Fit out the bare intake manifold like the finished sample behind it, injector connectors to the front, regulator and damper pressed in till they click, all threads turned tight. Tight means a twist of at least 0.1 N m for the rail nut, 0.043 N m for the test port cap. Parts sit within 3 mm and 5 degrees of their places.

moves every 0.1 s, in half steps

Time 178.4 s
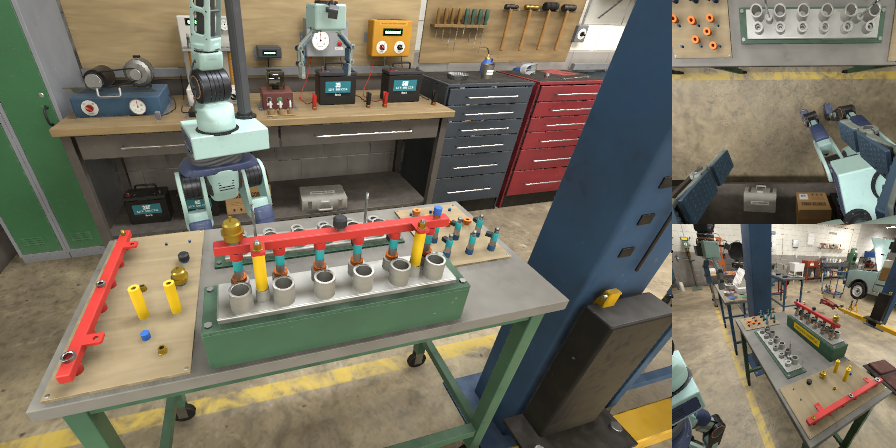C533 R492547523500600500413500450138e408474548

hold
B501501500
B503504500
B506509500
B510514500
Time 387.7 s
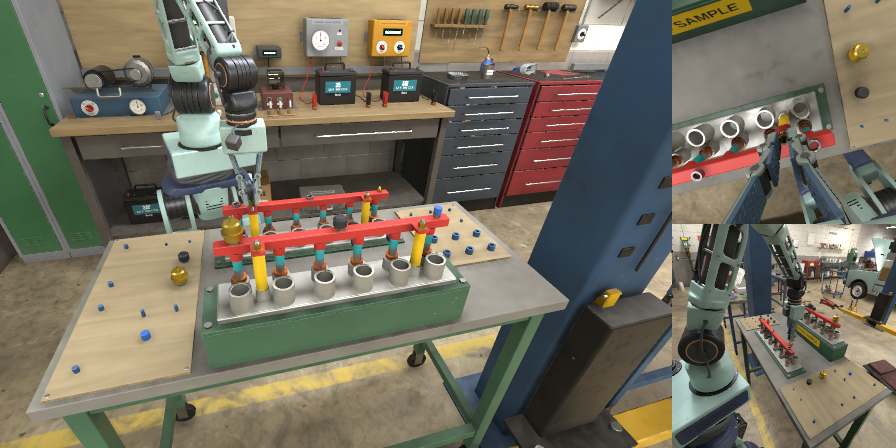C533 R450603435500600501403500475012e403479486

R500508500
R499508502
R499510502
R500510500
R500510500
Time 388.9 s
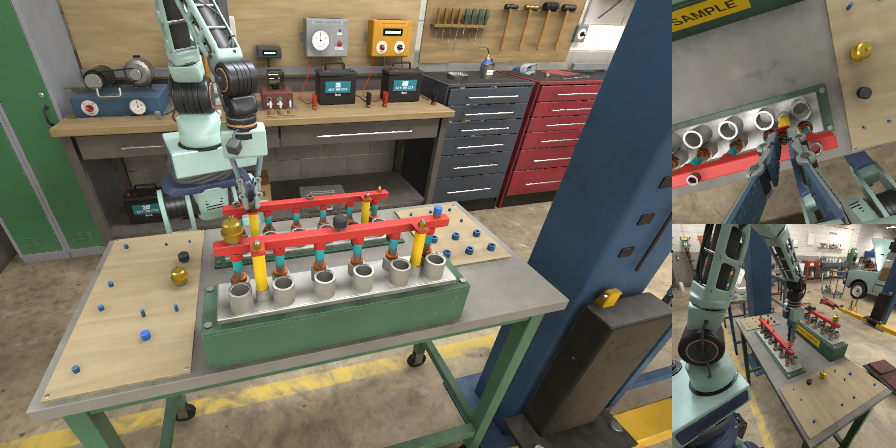C533 R450605435500600500403500475012e404480485

R500500500499578502500
R500500500500592500500
R500500500500594500500
R500500500499594502500
R500502500499594502500
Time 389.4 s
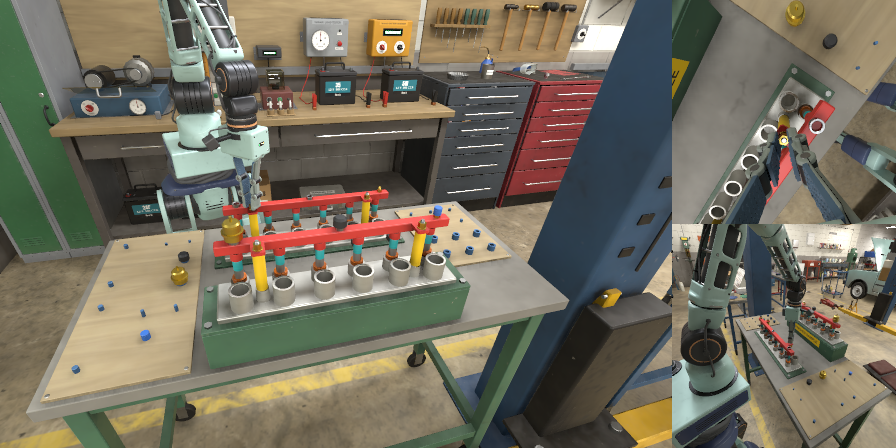C533 R450605435500600501411500546012e407479487

R500502500497594501500
R500502500497594501500
R500502500500594500500
R500502500500588500500
R500502500500568500500
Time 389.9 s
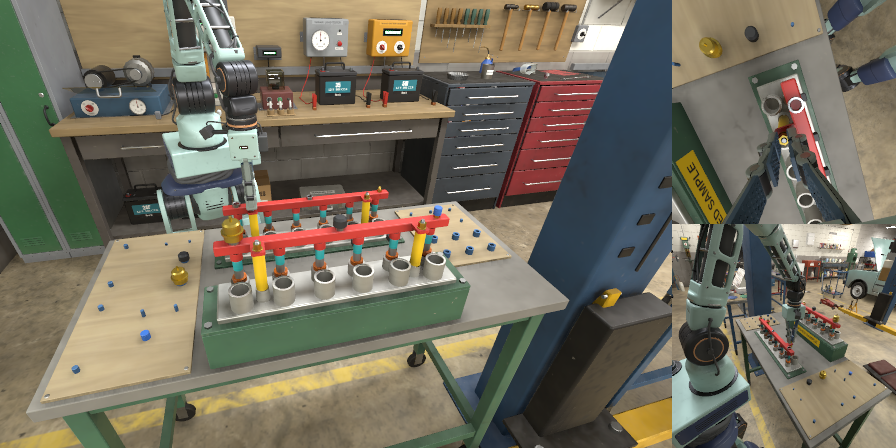C533 R450605435500600500489500599012e410479490

R500502500500542500500e498500499
R500502500499532502500
R500502500500530500500
R500502500500532500500
R500502500500530500500
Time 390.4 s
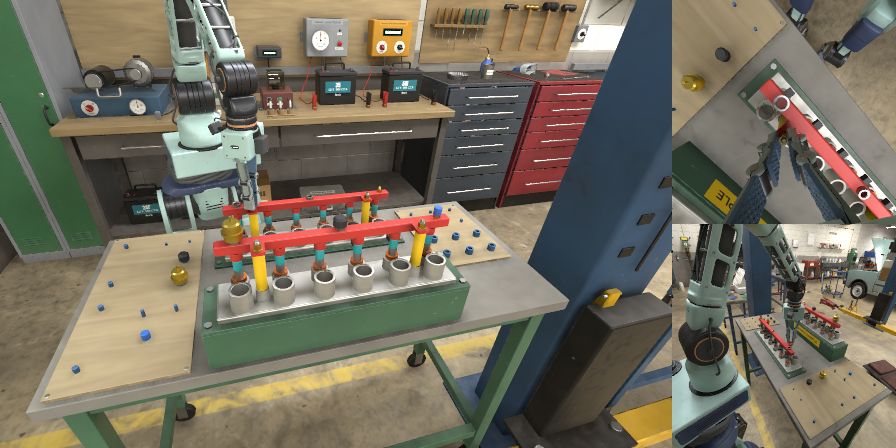C533 R450605435500600501523499597012e411479490

R500502500500516500500
hold
R500502500500500500500
hold
R500502500500492500511
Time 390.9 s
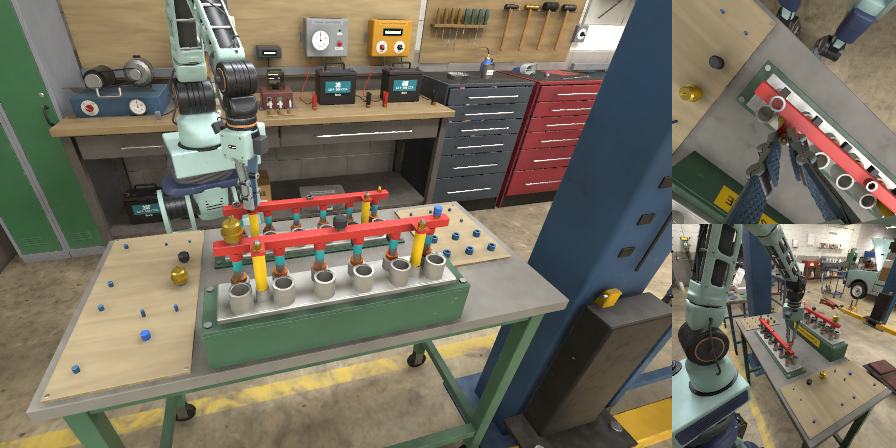C533 R450605435500600501531499595012e411479490

R500502500500454500500
R500502500500414500500
R501500498500398500500
R500500500500394500500
R500500500501394498500
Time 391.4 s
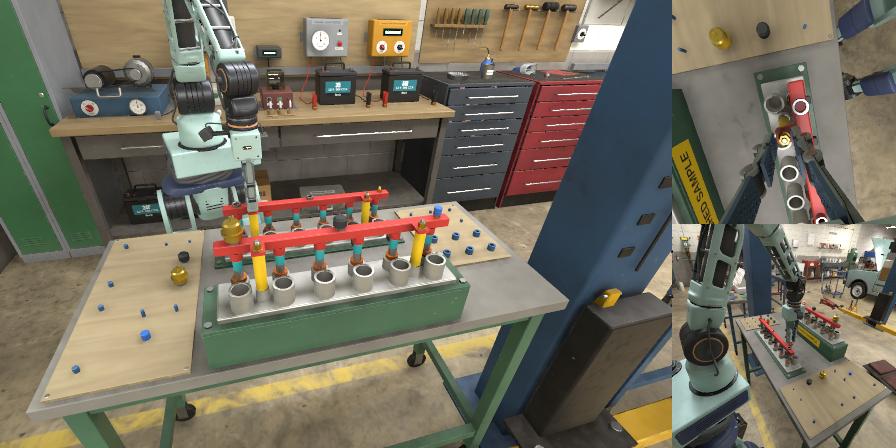C533 R450605435500600500468500595023e409479489

R500500500501396498500
R498500499500394500500
R500500500500394500500e485502485
R500500500502396501500
R500500500502394501500
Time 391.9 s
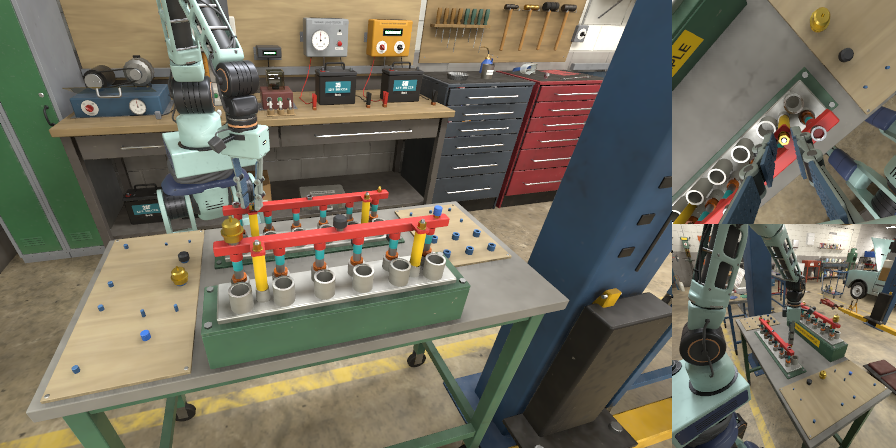C533 R450605435500600500401500514023e405479486

R502500501501394498500
R500500500501394498500
R498500499500396500500
R501500498500394500500
R502500501500396500500e479506483
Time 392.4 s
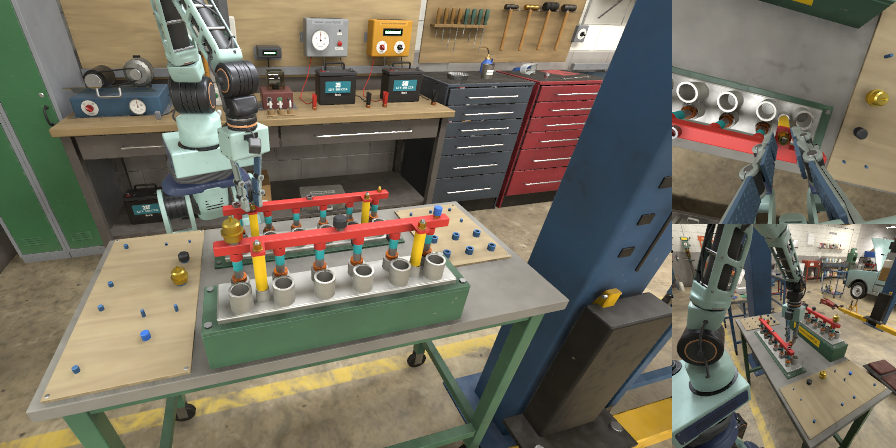C533 R450605435500600500435500424023e402480483

R500500500500396500500
R498500499501396498500
R502500501503394499500
R502500501500394500500
R500500500500396500500
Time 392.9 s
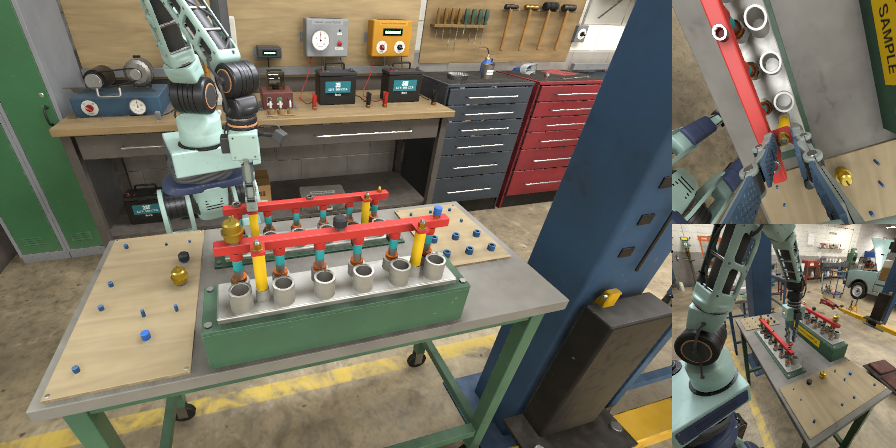C533 R450605435500600500530500405023e396482478

R499502502500394500500
R500500500500394500500e469516474
R500500500501394498500
R501500498501396498500
R500502500500394500500
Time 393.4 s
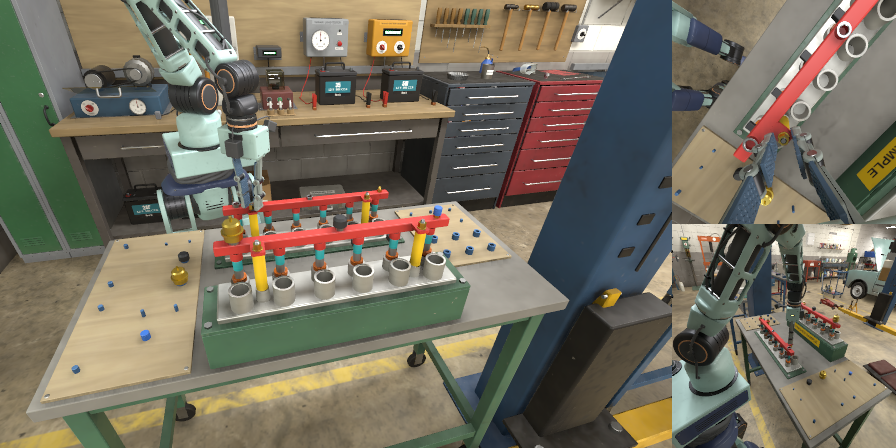C533 R450605435500600500593500464023e388486472

R502500501500400500500
R500500500500438500500
R500500500500480500500
hold
R500500500500500500484
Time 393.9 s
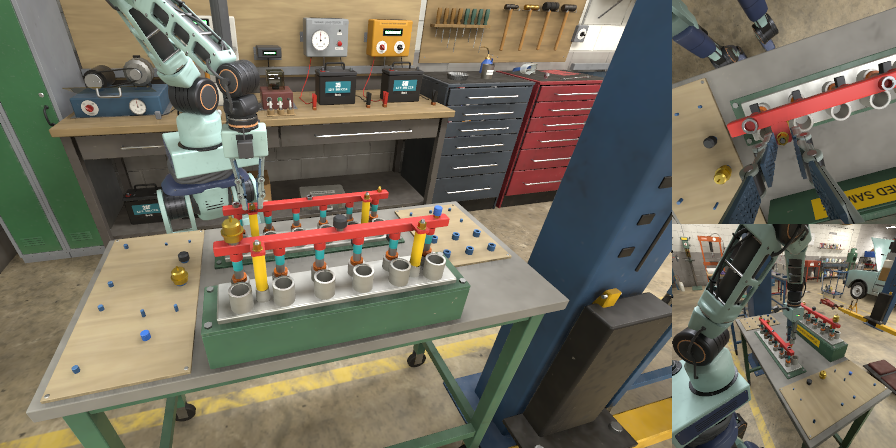C533 R450605435500600500598500521023e384489468

hold
hold
R502500501
hold
R502500501501500498495
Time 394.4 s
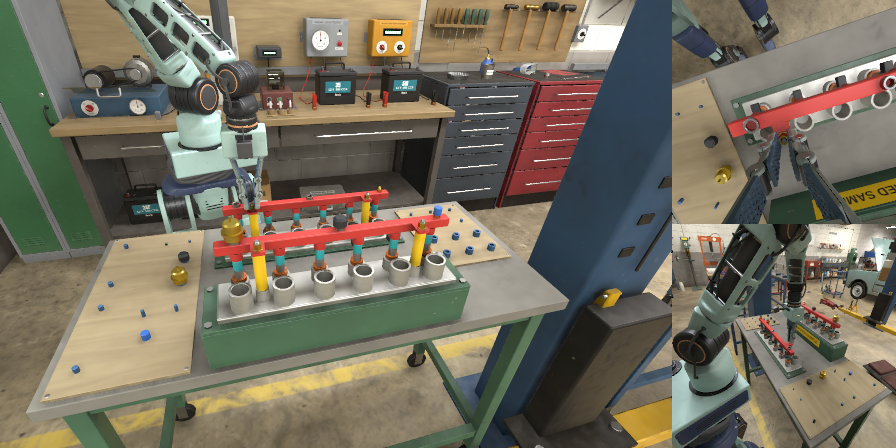C533 R449605435499600500598501521012e384489468

R502500501501508498500
R502500501500546500500
R502500501500586500500
R502500501500602500500
R502500501499604502500
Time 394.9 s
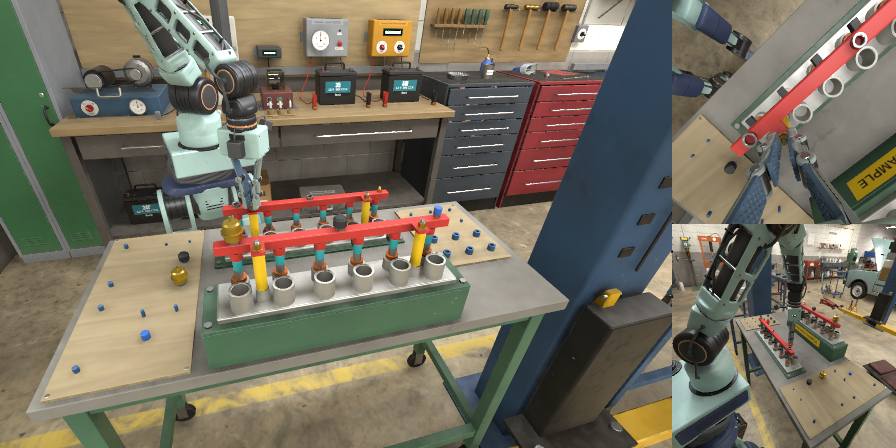C533 R449605435500600500595500469012e388486472

R502500501499606502500
R502500501499602502500e524488521
R502500501500576500500
R502500501500548500500
R502500501500536500500
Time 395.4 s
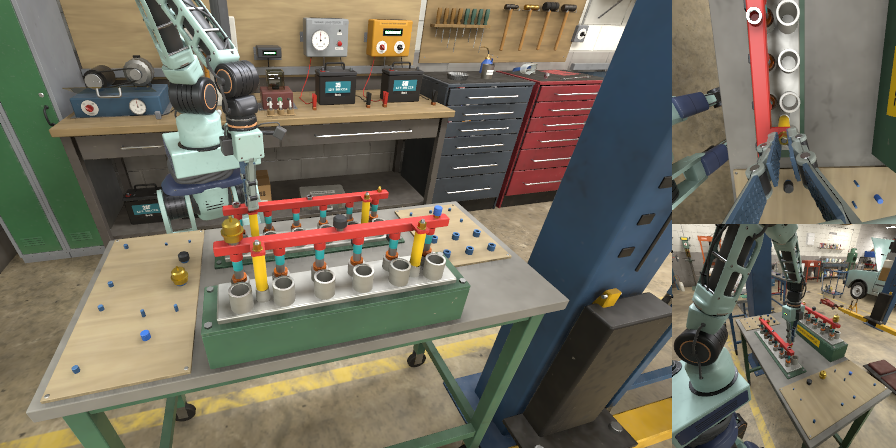C533 R449605435500600500544500410012e395483478

R500500500500534500500
R500500500500536500500
R500500500500540500500
R500500500500564500500
R500500500499590502500
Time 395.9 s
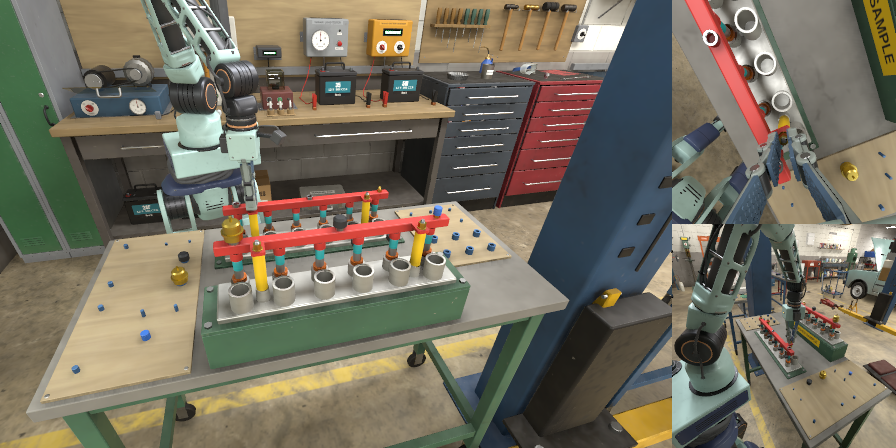C533 R450605435500600500503500400012e397481480

R500500500499604502500
R500500500500606500500
R500500500500606500500
R500500500499606502500
R500500500499606502500
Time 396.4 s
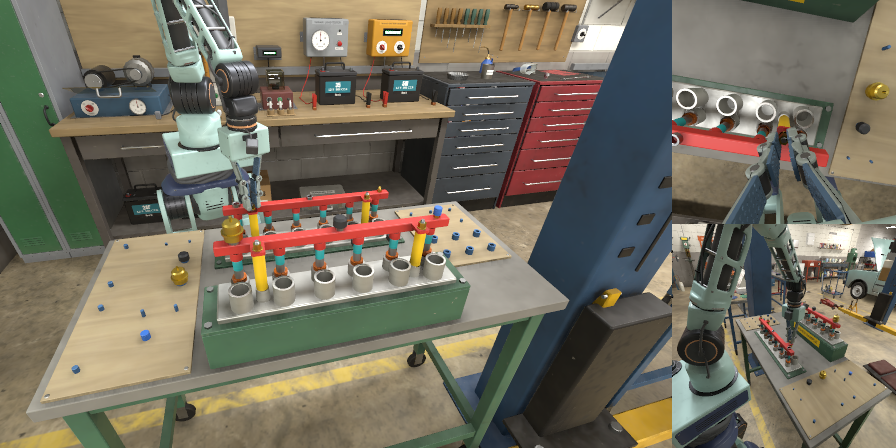C533 R450605435500600500417500444012e403480484

R500500500500604500500
R500500500500606500500e508498506
R500500500499604502500
R500500500499606502500
R500500500499604502500
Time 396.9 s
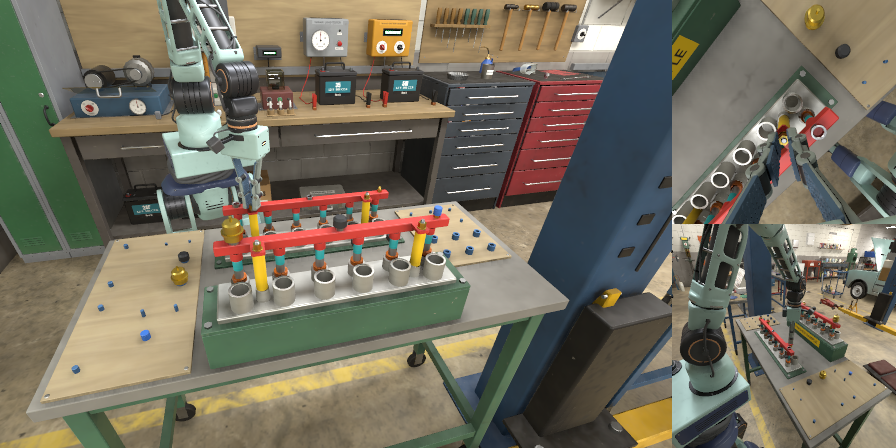C533 R450605435500600500404500529012e407479487

R500500500500608500500
R500500500499606502500
R500500500499606502500
R500500500497606501500
R498500499497604501500
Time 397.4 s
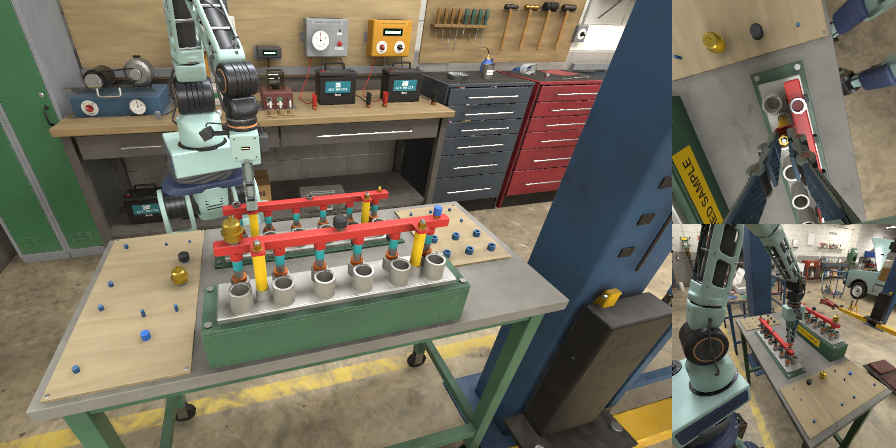C533 R450605435500600500484500599012e411479489

R498500499500598500500
R498500499500560500500
R500500500499520502500
hold
R498500499500500500500
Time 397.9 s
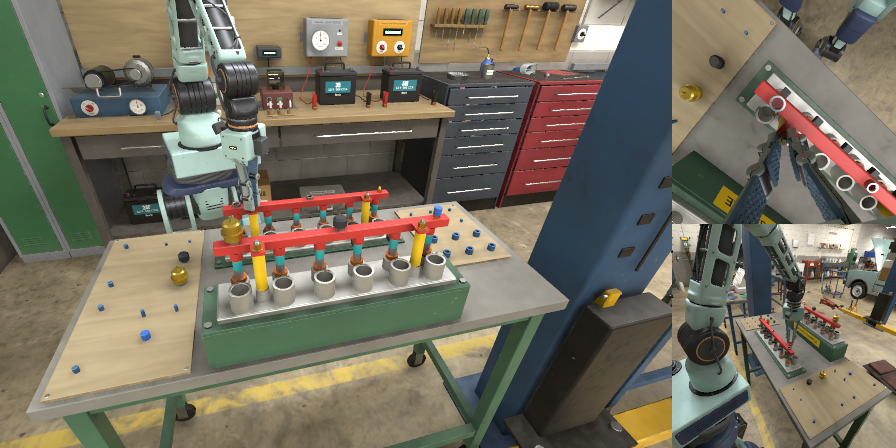C533 R450605435500600500531500595012e412479490

hold
hold
R500500500500456500511e488500493
R500500500500410500500
R498500499500394500500
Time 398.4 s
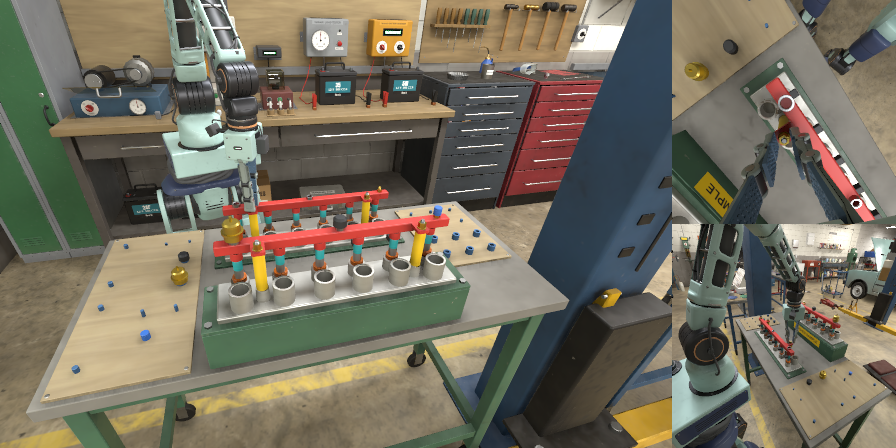C533 R450605435500600500508500600020e410479489

R502500501501394498500
R502500501503396499500
R500502500500396500500
R500502500500396500500
R500500500501394498500
